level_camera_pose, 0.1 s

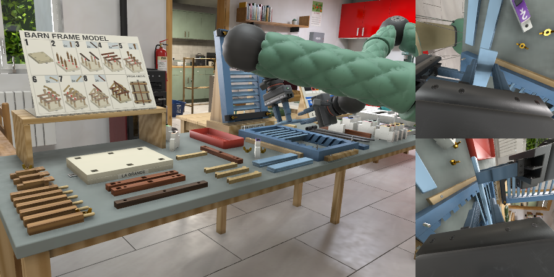R 361 219 1301, -54 43 72, -25 -90 34, 24. L 293 232 1306, 25 90 -35, -54 43 72, 35. Base. Camera 364, 1 23 97, 100 -3 0
R590555575446543572475410534024 L573558577525590465446543572035 B500500500

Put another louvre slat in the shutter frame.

R590555575446543572474410534024 L577558578525590466446543572001
